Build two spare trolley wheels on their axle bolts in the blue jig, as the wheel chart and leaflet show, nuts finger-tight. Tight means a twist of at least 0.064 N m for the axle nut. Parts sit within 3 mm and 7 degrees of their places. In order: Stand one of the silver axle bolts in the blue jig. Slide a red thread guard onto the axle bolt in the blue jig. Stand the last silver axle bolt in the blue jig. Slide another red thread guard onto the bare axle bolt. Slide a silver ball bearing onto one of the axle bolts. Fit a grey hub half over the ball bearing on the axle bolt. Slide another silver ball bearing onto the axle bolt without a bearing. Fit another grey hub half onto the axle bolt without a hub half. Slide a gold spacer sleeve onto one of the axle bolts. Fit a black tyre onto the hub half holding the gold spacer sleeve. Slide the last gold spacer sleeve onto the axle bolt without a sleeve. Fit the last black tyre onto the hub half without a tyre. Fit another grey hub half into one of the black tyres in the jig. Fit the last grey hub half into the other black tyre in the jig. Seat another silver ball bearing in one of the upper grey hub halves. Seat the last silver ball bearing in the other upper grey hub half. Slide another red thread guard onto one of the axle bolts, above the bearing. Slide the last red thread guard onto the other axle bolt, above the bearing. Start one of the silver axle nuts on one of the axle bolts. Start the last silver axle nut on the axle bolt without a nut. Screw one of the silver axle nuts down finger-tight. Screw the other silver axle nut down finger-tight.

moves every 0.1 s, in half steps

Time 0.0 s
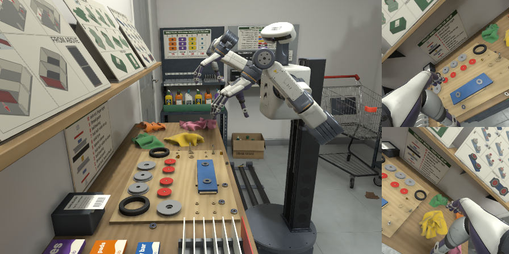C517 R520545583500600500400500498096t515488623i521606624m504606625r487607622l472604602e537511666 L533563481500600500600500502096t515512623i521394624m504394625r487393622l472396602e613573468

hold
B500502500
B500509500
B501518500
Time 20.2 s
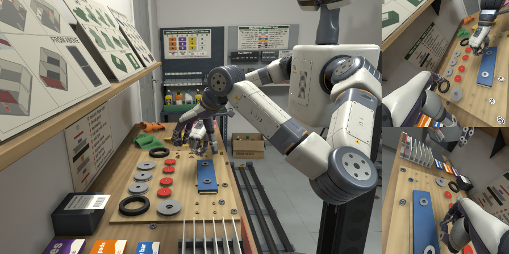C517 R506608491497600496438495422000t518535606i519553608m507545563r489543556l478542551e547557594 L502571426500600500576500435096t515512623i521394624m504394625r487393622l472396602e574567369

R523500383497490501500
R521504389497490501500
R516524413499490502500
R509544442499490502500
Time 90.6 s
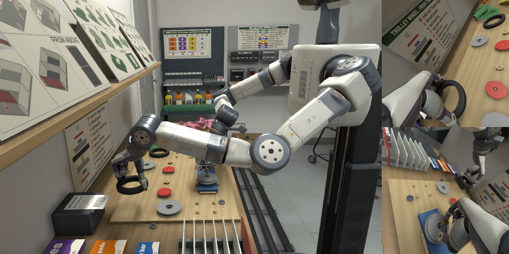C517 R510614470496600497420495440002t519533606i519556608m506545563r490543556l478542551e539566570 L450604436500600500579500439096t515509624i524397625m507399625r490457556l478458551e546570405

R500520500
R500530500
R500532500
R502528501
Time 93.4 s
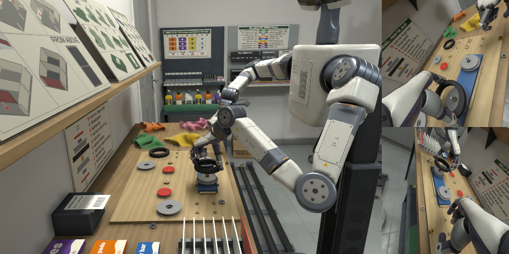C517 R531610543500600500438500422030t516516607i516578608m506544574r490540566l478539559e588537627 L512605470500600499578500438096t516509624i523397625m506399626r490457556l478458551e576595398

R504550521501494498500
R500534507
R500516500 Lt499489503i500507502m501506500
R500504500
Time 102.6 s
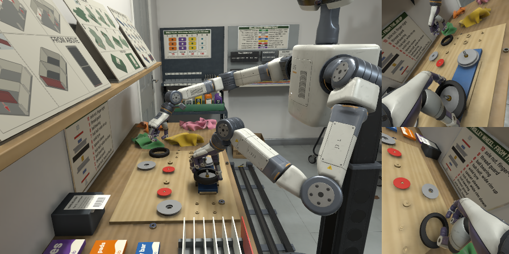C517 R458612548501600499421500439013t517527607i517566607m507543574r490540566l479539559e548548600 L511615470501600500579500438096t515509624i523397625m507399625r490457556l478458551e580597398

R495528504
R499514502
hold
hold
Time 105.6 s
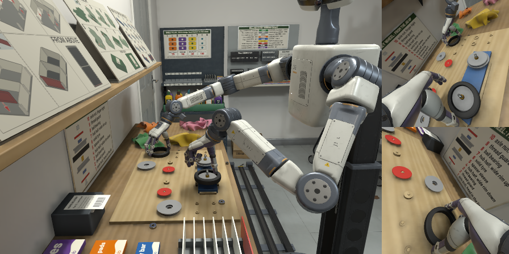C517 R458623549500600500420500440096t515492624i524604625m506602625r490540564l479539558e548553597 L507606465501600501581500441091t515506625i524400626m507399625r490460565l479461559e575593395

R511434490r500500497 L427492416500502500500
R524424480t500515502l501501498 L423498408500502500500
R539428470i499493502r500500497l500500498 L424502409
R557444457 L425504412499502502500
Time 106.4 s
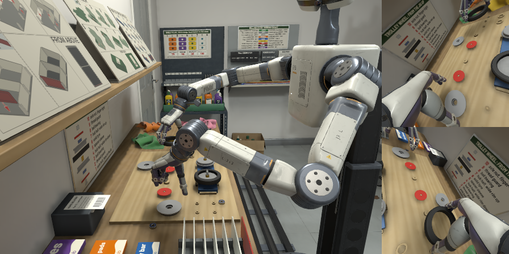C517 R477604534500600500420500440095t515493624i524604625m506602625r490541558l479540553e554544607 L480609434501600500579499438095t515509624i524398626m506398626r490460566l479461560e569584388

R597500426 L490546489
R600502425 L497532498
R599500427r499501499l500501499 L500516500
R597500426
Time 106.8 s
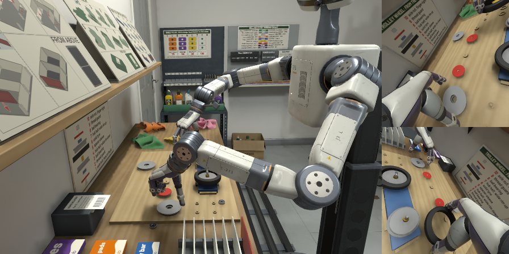C517 R494604522500600500420500440095t515493624i524604625m506602625r490542557l478541551e555546607 L478616432501600500579499439095t515509624i524398626m506398626r490460566l479461560e570585388

R588500432e486516480
R571502445
R550504460
R527506479
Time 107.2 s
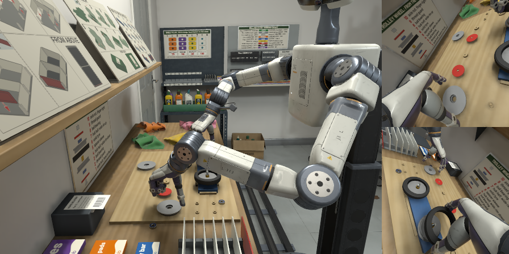C517 R510605509500600500420500440095t515493624i524604625m506602625r490542556l478541551e553550604 L478616432501600500579499439095t515509624i524398626m506398626r490460566l479461560e570585388

R510506492
hold
hold
hold
hold
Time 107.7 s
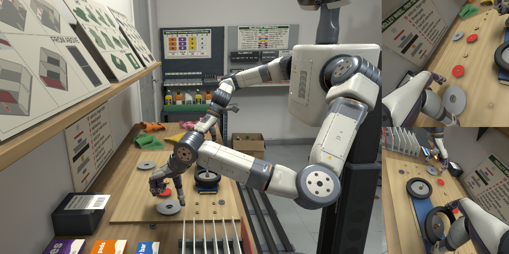C517 R511605508500600500420500440095t515493624i524604625m506602625r490542556l478541551e552551603 L478616432501600500579499439095t515509624i524398626m506398626r490460566l479461560e570585388

hold
R501508498 L500508500
R501518498503500499500 L500518500500502500500
R499528497505500496500 L500528500
R495532497506500494500 L500530500
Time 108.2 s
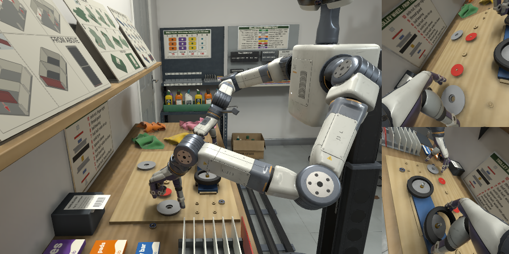C517 R512608508501600502420502440095t515493624i524604625m506602625r490542556l478541551e552552602 L478619432500600500578499438095t515509624i524398626m506398626r490460566l479461560e571586389

R496530495507500493500 L500530500
R496524495506500494500 L500524500
R497514498
R500508500501500498500 Lt500494500i500505500m500505500
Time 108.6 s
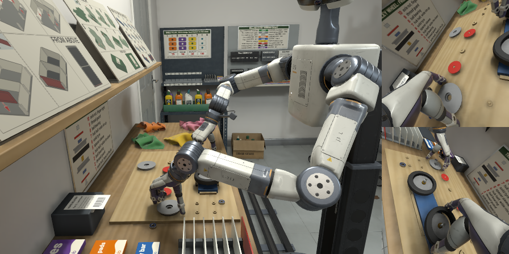C517 R511613507505600505420507440095t515493624i524604625m506602625r490542556l478541551e550554600 L478623432501600500578499438095t515509624i524398626m506398626r490460566l479461560e572587390

R502504501 L500502500t500488500i500511500m500511500
R502504501 Lt500489500i500510500m500511500
Lt500497500i500502500m500500499
R503502502 Lt500498501m500500499r500500499l500499499
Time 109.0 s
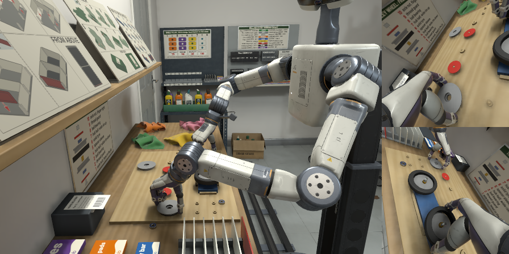C517 R511614507505600505420507440095t515493624i524604625m506602625r490542556l478541551e550554600 L478624432501600499578499438076t515498624i524408626m506408626r490460566l479461560e572587390

R504500505 Lt500492501i500502500m500503500r500500497l501500498
R504500505 L500500500t500489501i500504501m500505501l501500497
R503500502498500503500 Lt500491500r500500497l501500497
R503500502496500507500 Lt500490500i500505500m500505500r500500497
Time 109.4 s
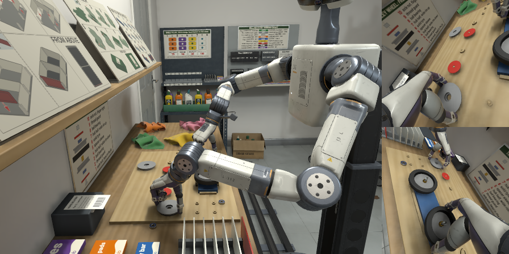C517 R512614508505600505420507440095t515493624i524604625m506602625r490542556l478541551e551554600 L478624432501600499578499438074t515497625i524407626m506407626r490460563l479461557e572587390

R503500502493500507500 L500490500t500491500r500500497l500500498
R502502501493500507500 L502478501i499505500r500500497l500500498
R500506500 L504456505t500490500m500506499r500500497l500499498
R498508499 L508442510i499505500l500499498
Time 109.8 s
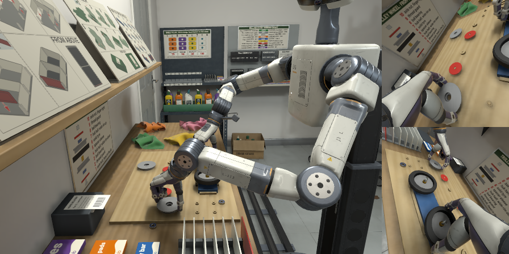C517 R512615508500600501420501440095t515493624i524604625m506602625r490542556l478541551e554555602 L479620433501600499578499438074t515497625i524408626m506408625r490460559l479461554e571586389

L516432519t500489500r500499498l500499498
R498502499 L528434531
L540446546
L550458556m500505500r499499499l500499499
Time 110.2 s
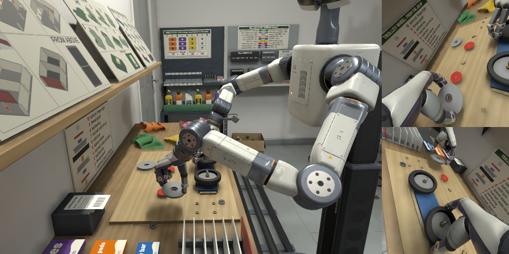C517 R512616508500600501420501440095t515493624i524604625m506602625r490542556l478541551e553556602 L482609437500600500578499438071t515495625i523409625m506409625r490459558l479460552e570585388

L563478569t500491499i500506500m500506500
L571488579t500507500i501500500m500499501r500501506l500501506
L563498569
L534498540l500501504
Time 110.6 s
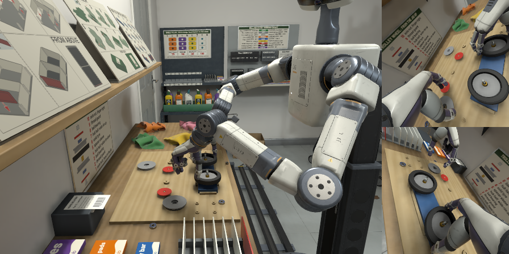C517 R512616508500600501420501440095t515493624i524604625m506602625r490542556l478541551e553556602 L494604450500600499578499438059t515488625i524414626m506414625r490459560l478460555e573588390

Rt500513502r500501500 Lr500500502l500500502
L500500500r500500502l500500502
Lr500500502
R500500500 L498500499t500510500i500490500m500491500r500500502l501500501
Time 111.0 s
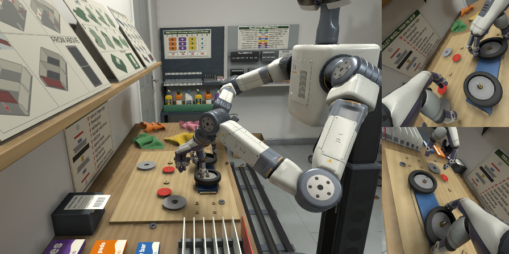C517 R511616508500600501420501440095t515493624i524604625m506602625r490543556l478541551e553556602 L497604453501600499578499438066t515494625i524412626m506412626r490460565l478460559e573589390

R500502500 L493500493500496500500t500515499i500488500m500485499
R500504500 L482500484500494500500m500488499
R500506500 L468500468500488500500i500494499
Rt500508502i500495502m500495501 L454504456500484500500m500498500
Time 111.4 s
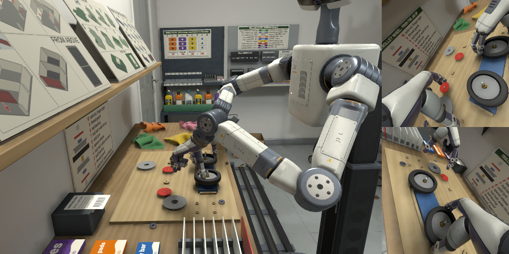C517 R511616508500600501420501440095t515493624i524604625m506602625r490543556l478541551e554556602 L494604450501600499581499441094t515509624i524400625m506398625r490460566l479460559e572588390

R500502500499504502500t500502500i500499500m500499500 L447512449500476500500
R500500500499506502500t500499500i500501500m500502500 L447524449500474500500
R500500500500506500500t500498500i500503499m500504500 L459538461499474502500
R500494500t500497500m500504500 L472546473499478502500
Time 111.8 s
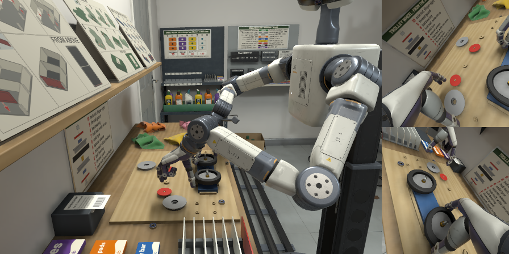C517 R511616508499600501418500442096t515490623i524605624m506604625r490543556l478541551e554557602 L484608441501600500589499455096t515509624i524398625m506397625r490460566l479460559e571587390

R500484500 L487546487500486500500
R496472500t500504501i499499500m500499500r500497510l501498509 L494538494
R485456502t500509502i499496501m500496500r500497509l501498508 L498524499499498502500
R468450502t500502501m500499500r500498508l501499507
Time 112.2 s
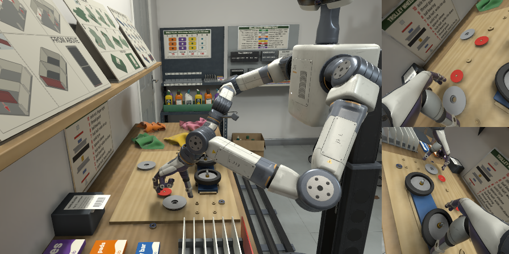C517 R510612508500600501418500442096t515492624i524605624m506604625r490540564l479539557e553555602 L482616439501600500592499460096t515509624i524398625m506397625r490460566l479460559e573590392

R440454506500498500500i500498501m500498500r500500502l500500502 L500502500
R416470507r500500501 L500500500500500500500
R392484509e470476477
R383494508498498499500e467480470
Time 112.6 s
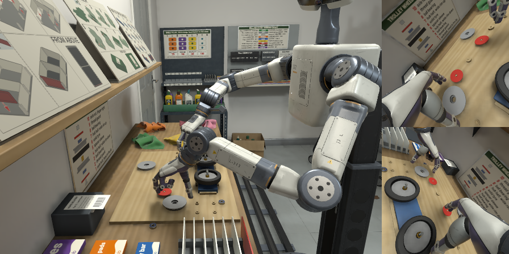C517 R499605509500600501419500442096t515492624i523603625m506603625r490540566l479539559e549550599 L482616439500600499592499461096t515509624i524398625m506397625r490460566l479460559e574590392

R377498509e463484461
R376500511
R376500511
R379500510499498502500
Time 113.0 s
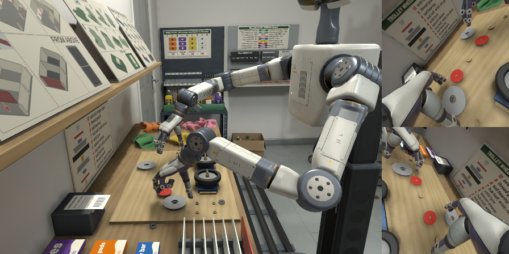C517 R472605511501600500419501441096t515491624i523603625m506602625r490540566l479539559e541548591 L482616439500600499592499461096t515509624i524398625m506397625r490460566l479460559e574590392

R384504509
R394514508
R416532507
R440548506502498501500
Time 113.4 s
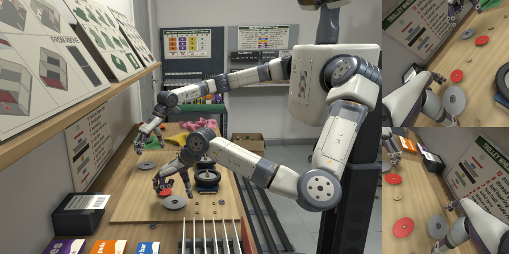C517 R452607513501600500420500440096t515491624i523603625m506602625r490540566l479539559e535549578 L482616439500600499592499461096t515509624i524398625m506397625r490460566l479460559e574590392

R467554503
R486546501 L500500500
R496528500
R500514500
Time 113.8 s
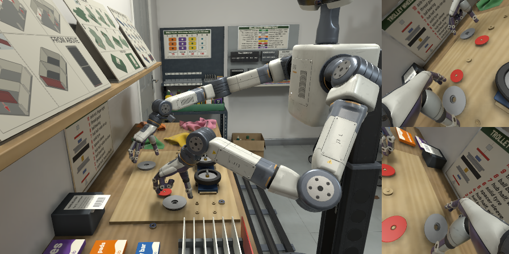C517 R447616513501600500421501439096t515491624i523603625m506602625r490540566l479539559e534553572 L482616439500600499592499460096t515509624i524398625m506397625r490460566l479460559e574590392

Re499496502
hold
hold
hold
hold
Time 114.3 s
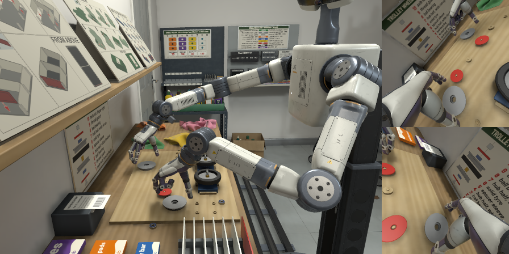C517 R448616513500600500420500439096t515491624i523603625m506602625r490540566l479539559e533553572 L482616439500600499592499460096t515509624i524398625m506397625r490460566l479460559e574590392

R500508500 L500508500
R500518500498500499500 L500518500
R499528502 L500528500
R499530502 L500530500
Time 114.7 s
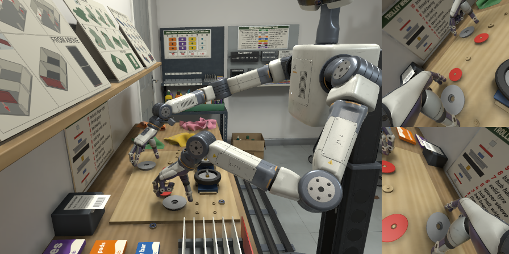C517 R447620513501600500420500439096t515491624i523603625m506602625r490540566l479539559e534554571 L482620439500600499592499460096t515509624i524398625m506397625r490460566l479460559e574590392

R499528502 L500528500
R500524500 L500522500
R500514500 L500514500
Rt500507500i500496500m500494500 Lt500493500i500507500m500507500
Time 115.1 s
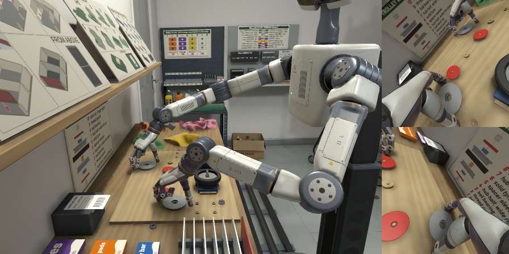C517 R447624513501600500420500439096t515491624i523602625m506602625r490540566l479539559e534557570 L482624439500600499592499460096t515509624i524398625m506398625r490460566l479460559e575591393

R500502500t500513500i500490500m500488500 L500504500t500486500i500514500m500513500
R500502500500502500500t500512500i500489500m500488500 Lt500487500m500513500
Rt500505500i500491500m500495500 Lt500496500i500502500m500502500
Rt500502500i500501500 Lt500493501i499503501m500502500r500500498l500500498
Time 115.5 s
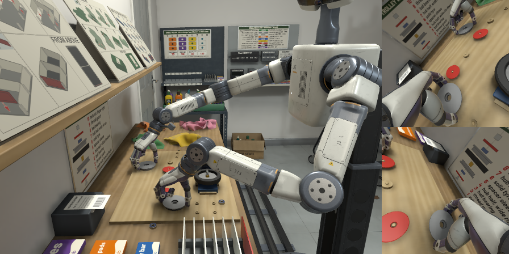C517 R447624513501600500420500440076t515501624i524592626m506592625r490540566l479539559e534557569 L482624439500600499592499460076t515499624i524408625m506408625r490460566l479460559e576592393

Rt500508501i500501500m500498500r500500499 Lt500488501i499506501m500504500r500500497
Rt501513501i500498501m500496500r500500497l500500498 Lm500505500r500500497l500500497
Rt501514500i500495500m500494499l501500497 Lt501488500i500507500m500506500r500500497
Rt500512500i500494501m500492500r500500497 L500500500r500500497l501499498
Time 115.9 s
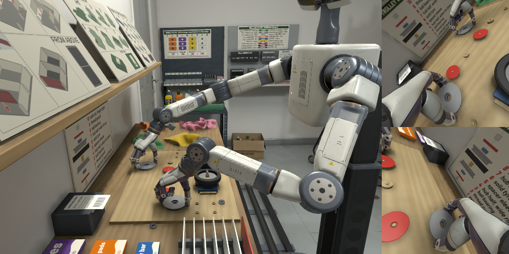C517 R448624513501600500420500440074t515504625i524593626m506593625r490540564l479539558e534557569 L482624439500600499592499460073t515497624i524409625m506409625r490460562l479460556e576592393

R500490500r500500497l501501498 L500490500t501488500r500500497l501499498
R502476501l501501498 L502476501r500500497l500499498
R506454501i499495500r500500497l500500498 L504454505
R514438499l500500498 L512440512500504500500t500489499i499508500m500507499r500499497l500500498
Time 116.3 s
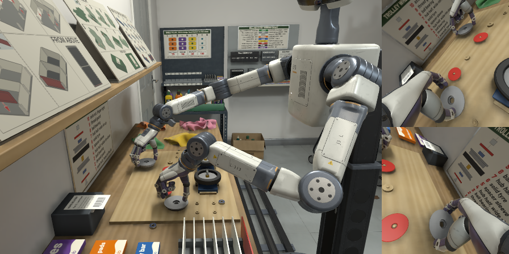C517 R448618513501600500420500440074t515504625i524592626m506592626r490540560l479540554e534555571 L483618440500600499592499460056t516486624i524415625m506414625r490460559l479459554e575591392

R530430497r500501497l500500498e505464545 L521430522500508500500t499507500i500497500m500498500r500500505l500502505
R544434497e510464553 L530434532500510500500i500496500r500500505
R536460499r500501498l500501498 L525458525r500500505
L513482513m500499500r500500502
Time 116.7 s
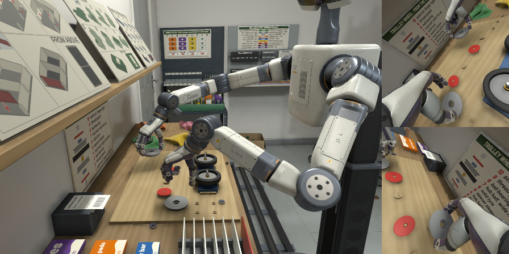C517 R455608513500600500420500440074t515504625i524593626m506592626r490541557l478541552e536549580 L488608445500600499590500456066t515493625i524413625m506412625r491460564l478461558e573589391

R503500499 Lr500500502l500500501
Rr500501499l500501499 Lr500500502
hold
hold
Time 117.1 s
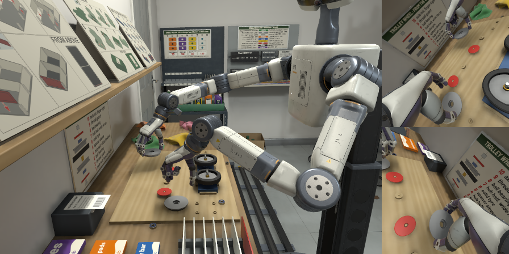C517 R455608513501600500420500440074t515504625i524593626m506592626r490542556l478542551e536549581 L488608445500600500590499456066t515494625i524413625m506412625r491460566l478461559e573589391

R504490500r499502499 L500492500t500509500i500491500m500492500
R510482499 L496486495500498500500t500515500i500485500m500486500
R532480498 L486484480500496500500
R559484496 L480494467500494500500m500493500
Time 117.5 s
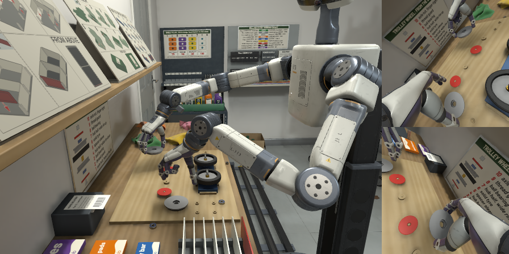C517 R458605513501600500420500440074t515504625i524593626m506592626r489543556l478542551e536548583 L486606442501600499590499457095t515508624i524398625m506399625r491460566l478461559e572588391

R590492492 L482520468500494500500
R610496490 L488546478500494500500
R617500489e537500555 L494554491
R621502490e537500551 L497548498
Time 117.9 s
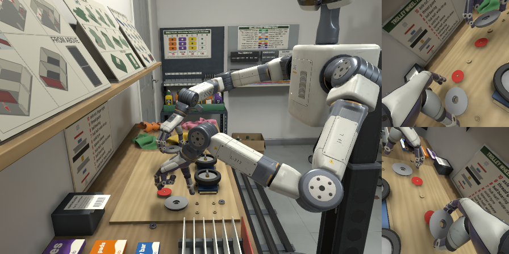C517 R479604511500600500420500440074t515504625i524593626m506592626r489543556l478542551e543548593 L484613439501600500592499460096t515509624i524398625m506398625r491460566l478461559e573589390

R618500490e535504543 L500528500
R619502489e534508537 L500514500
R614500490e531510530 L500504500
R604500491e525508525
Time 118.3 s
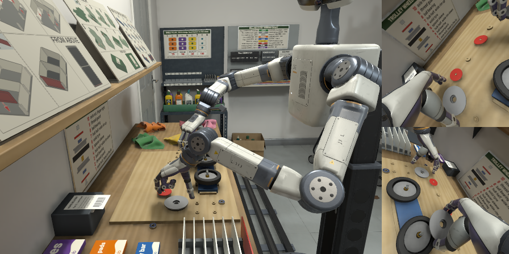C517 R501604509500600499420500440074t515504625i524593626m506592626r489543556l478542551e550549601 L484616439501600500592499460096t515509624i524398625m506398625r491460566l478461559e575590391

R581502494 L500500500
R557506495
R530506497
R513506498
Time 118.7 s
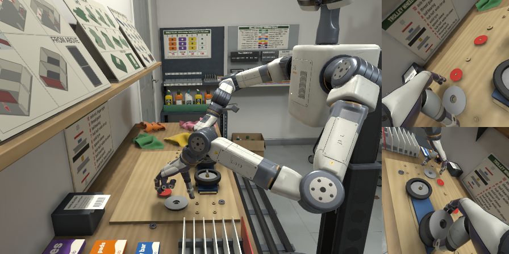C517 R512605508500600500420500440074t515504625i524593626m506592626r489543556l478542551e553551603 L484616439501600500592499460096t515509624i524398625m506398625r491460566l478461559e575590391

hold
hold
hold
R498498499502500501500t499512500
hold
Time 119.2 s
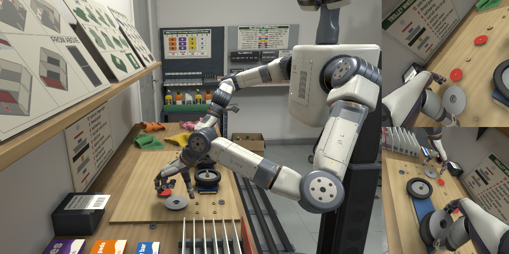C517 R512606508501600500420500440074t515504625i524593626m506592626r489543556l478542551e552551603 L484616439501600499592499460096t515509624i524398625m506398625r491460566l478461559e575590391

R500500500
hold
hold
hold
R500508500 L500510500
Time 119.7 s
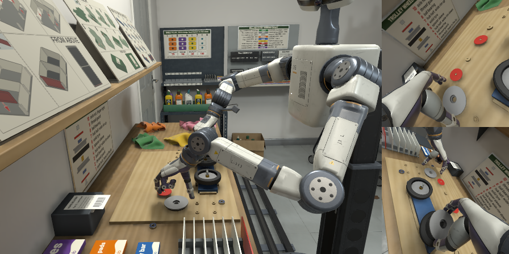C517 R512606508500600500420500440074t515504624i524592626m506592626r489543556l478542551e552551603 L484616439500600499592499460096t515509624i524398625m506398625r491460566l478461559e575590391

R498518499502498501500 L500520500500498500500
R499524497504498498500 L502530501
R499522497506498494500 L500532500
R501518498507500493500 L500530500
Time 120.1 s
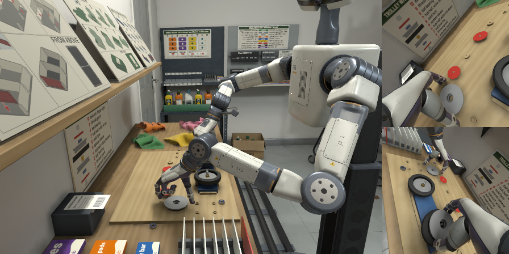C517 R512609508502600502421503439074t515504624i524592626m506592626r489543556l478542551e552553602 L484621439501600499592499461096t515509624i524398625m506398625r491460566l478461559e576591391

R498514499506500494500 L500524500
R500508500 L500514500
R500506500501500498500 Lt500493500i500505500m500506500
R500504500 L500502500t500487500i500511500m500512500
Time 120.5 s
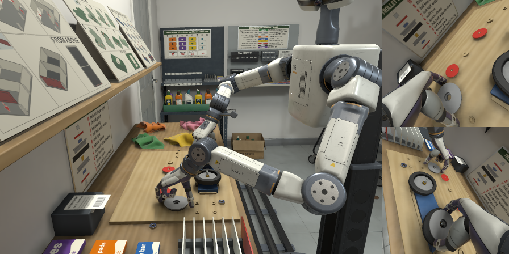C517 R512612508505600505421507439074t515504624i524592626m506592626r489543556l478542551e551553600 L484624439501600499592499461088t515504625i524402626m506401625r491460566l478461559e577592392

R500504500 L500502500t500488500i500511500m500512500
R498502499 Lt500499500i500499500m500501500
R497502498 L500502500t500495501i500501500m500501500r500500499l501500499
R495502497 Lt500490501i500503500m500504500r500500497l501499497
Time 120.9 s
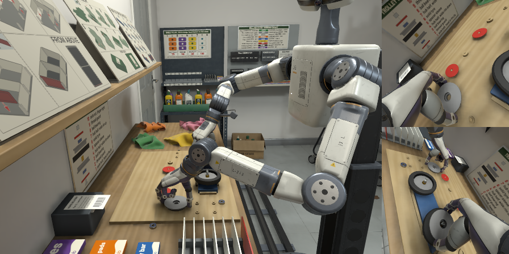C517 R511612508505600505421507439074t515504624i524592626m506592626r489543556l478542551e550553600 L484624439501600499592499461076t515498625i524407626m506407625r491460565l479461559e577592392

Lt500487500i500507500m500507499
R498500499498500503500 Lt501489500r500500497l501500497
R500500500494500506500 Lt501489500m500506500r499500497l500500498
R503500502493500507500 Ll500500498
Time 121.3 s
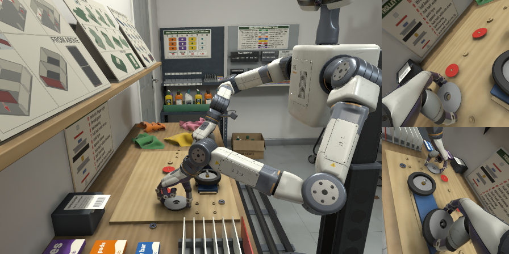C517 R511612507502600503421504439074t514504624i524592626m506592626r489543556l478542551e551554600 L484624439501600499592499461074t515497625i524408625m506408625r490460561l479460555e577592392

R505500503493500507500 L500498500r500500497l500500498
R505502503 L502488501l500499498
L502474501r500499497l500499498
R502504501t501512500m500493499 L504454505500502500500
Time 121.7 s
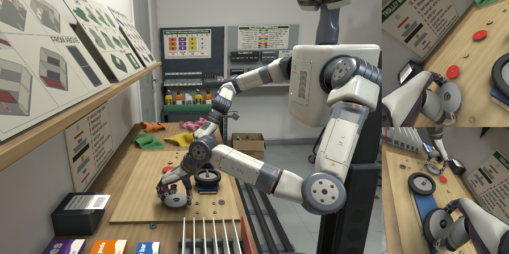C517 R511613508500600501421500439074t514504624i524592626m506592626r489543556l478542551e553555602 L484621439500600499592499461074t515497625i524408625m506408625r490459558l478459553e577592392

R500504500 L508440510500504500500
L519430523500508500500r500499499l500499499
L530434535500510500500
L544446550500510500500
